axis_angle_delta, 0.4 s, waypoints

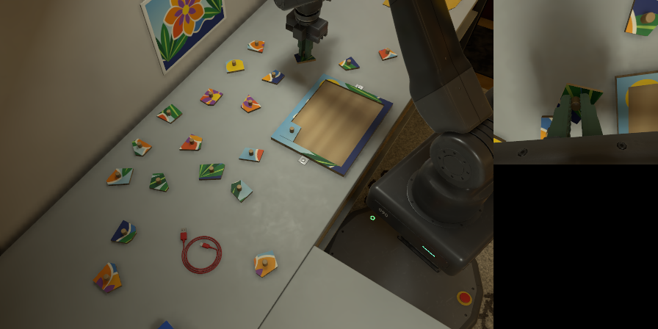R -43 -563 71, 0 -1 -100, -20 98 -1, 11. Base. Camera 653 114 937, -30 -47 -83, -77 63 -8

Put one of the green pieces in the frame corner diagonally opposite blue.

position: -0.6 5.8 -0.1; rotation: 0.01 0.01 1.00 31.4; gripper: 0.0
base: 0.0 0.0 0.0
